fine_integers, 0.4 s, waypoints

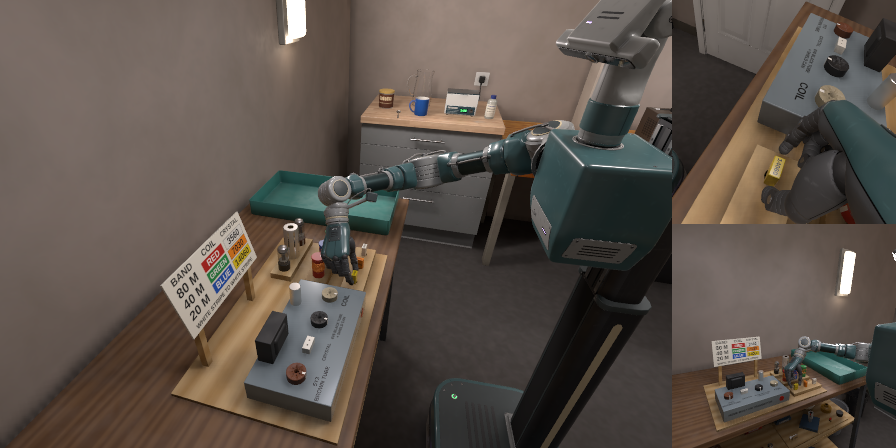R 498 6 54, -34 2 -94, 8 100 -1, 23, tips 15 20 125, 15 73 126, 6 44 71, -10 41 64, -22 40 58. Base. Camera 397 721 668, 17 -83 -54, -98 -20 0
49818,627,5379,-1070,-27884,-108,2310,1485,2042,12453,1538,7289,12586,613,4416,7136,-1019,4094,6425,-2210,4003,5784,0,0,0

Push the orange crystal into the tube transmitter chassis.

49834,390,5686,-1071,-27885,-108,2282,1504,2054,12453,1535,7274,12583,613,4316,7436,-1019,3991,6583,-2154,3903,5950,-6,-3,0
